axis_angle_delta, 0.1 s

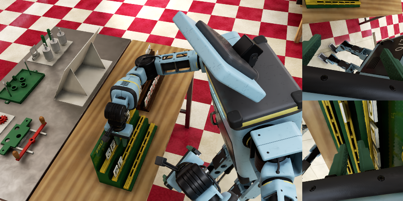R 506 -78 171, 0 0 -100, 89 -46 0, 20. L 320 211 414, 3 -70 -71, -74 -49 46, 110. Base. Camera 448 701 1253, -7 -68 -73, -99 16 -4

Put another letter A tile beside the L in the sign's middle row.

right position: -2.6 -6.5 0.3; rotation: -0.20 0.97 -0.10 0.4
left position: 0.0 0.0 0.0; rotation: 0.92 0.37 0.11 0.1
base: 0.0 0.0 0.0
